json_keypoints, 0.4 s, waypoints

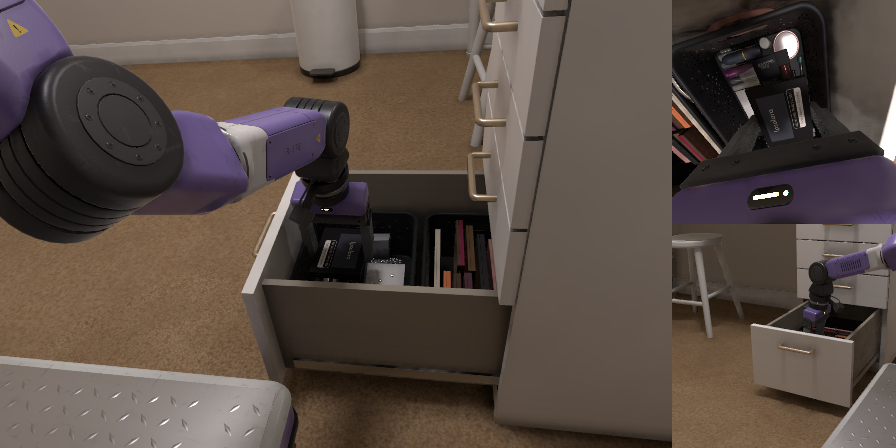R 635 -277 182, 17 0 -98, 3 100 0, 84. Camera 33 -432 731, 76 20 -62, 17 -98 -11
{"arm": {"points": [614.7, -276.8, 300.2, 633.8, -328.9, 181.9, 637.2, -225.4, 182.2]}}

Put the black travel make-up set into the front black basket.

{"arm": {"points": [614.8, -276.8, 282.3, 634.0, -326.4, 164.0, 637.4, -227.9, 164.3]}}
